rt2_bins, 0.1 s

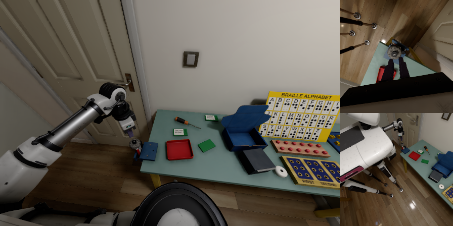R 531 254 211, 0 0 -100, 69 72 -1, 15. Base. Camera 251 14 655, 70 12 -70, 17 -99 0

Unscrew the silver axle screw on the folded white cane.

0 128 128 127 128 128 115 221 128 128 128
